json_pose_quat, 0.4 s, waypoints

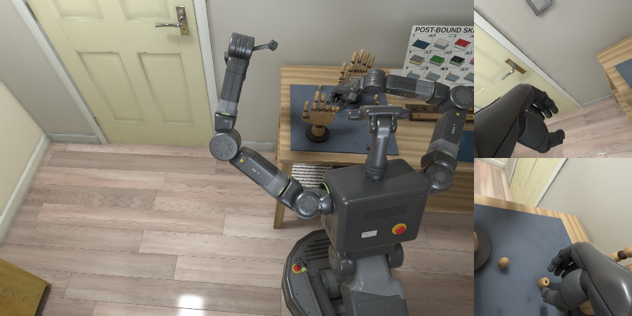R 580 -71 836, 0 0 -100, 85 53 0, 29, tips 15 25 124, 21 68 125, 4 69 125, -13 69 122, -28 72 109. L 567 353 1101, 0 0 -100, -100 0 0, 29, tips 15 -25 124, 21 -69 125, 4 -69 125, -12 -70 122, -28 -72 109. Base. Camera -347 490 1917, 56 -6 -83, -16 -99 -4
{"right": {"position": [0.580, -0.071, 0.836], "rotation": [0.001, 0.485, 0.875, 0.000], "gripper": 0.029, "thumb": [0.015, 0.025, 0.124], "index": [0.021, 0.068, 0.125], "middle": [0.004, 0.069, 0.125], "ring": [-0.013, 0.069, 0.122], "little": [-0.028, 0.072, 0.109]}, "left": {"position": [0.567, 0.353, 1.101], "rotation": [0.001, 0.706, -0.708, 0.000], "gripper": 0.029, "thumb": [0.015, -0.025, 0.124], "index": [0.021, -0.069, 0.125], "middle": [0.004, -0.069, 0.125], "ring": [-0.012, -0.070, 0.122], "little": [-0.028, -0.072, 0.109]}, "base": [0.000, 0.000, 0.000]}

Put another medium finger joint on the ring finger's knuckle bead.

{"right": {"position": [0.581, -0.071, 0.810], "index": [0.021, 0.069, 0.125], "middle": [0.004, 0.069, 0.126], "ring": [-0.013, 0.070, 0.122], "little": [-0.028, 0.071, 0.109]}}
